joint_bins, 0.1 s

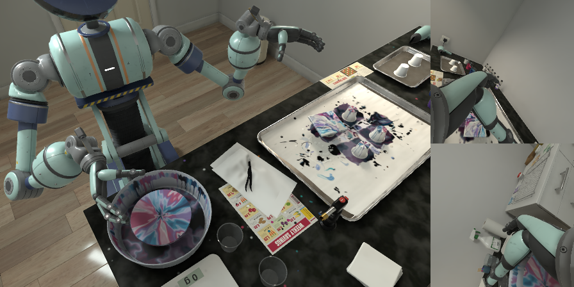R joints 37 29 -36 131 -1 -71 142, 586 -88 227, 68 73 -2, 72 -67 -20, 96, tips 15 -12 123, 21 106 124, 4 106 125, -13 107 122. L joints 22 39 47 136 28 -96 80, 422 548 328, 94 -11 -31, -15 -98 -12, 96, tips 15 28 113, 21 -121 114, 4 -123 115, -13 -123 111. Torso joints 249. Camera 1005 -86 846, -57 31 -76, 48 88 0

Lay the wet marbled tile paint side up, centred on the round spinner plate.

125 134 133 128 127 126 131 255 128 128 128 128 128 128 128 128 128 128 128 128 127 134 123 120 127 122 126 255 127 122 131 128 132 130 128 130 129 128 128 128 129
